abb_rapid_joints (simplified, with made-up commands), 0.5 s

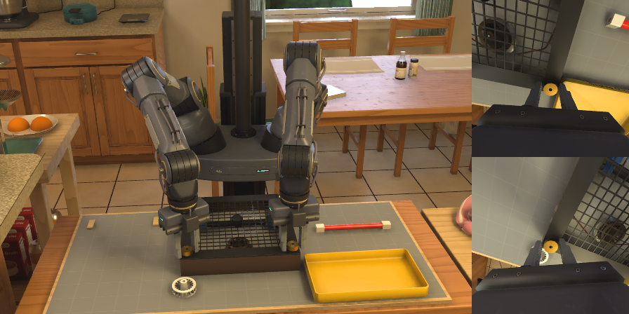R joints -1 61 13 60 -34 68 -9, 622 -141 829, -1 0 -100, -53 85 0, 35. L joints -22 61 -24 64 2 60 19, 605 116 830, 0 0 -100, -20 98 0, 35. Torso joints 465. Base. Camera 1688 1 1592, -90 -2 -44, -1 100 -2
T_ROB_R: MoveAbsJ [-0.8,60.7,13.4,59.6,-34.5,67.7,-8.8], v10, fine, tool0;
T_ROB_R: g_MoveTo 34.9;
T_ROB_L: MoveAbsJ [-22.0,60.7,-24.4,64.5,1.7,60.1,19.4], v10, fine, tool0;
T_ROB_L: g_MoveTo 34.9;
Set_torso [465.2];
Set_base [0.0,0.0,0.0];

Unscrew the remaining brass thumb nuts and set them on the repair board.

T_ROB_R: MoveAbsJ [-6.2,60.2,2.2,59.3,-24.3,65.6,52.3], v100, fine, tool0;
T_ROB_L: MoveAbsJ [-15.5,59.0,-11.1,64.5,-11.7,60.7,-39.2], v150, fine, tool0;
Set_base [0.1,0.0,0.0];
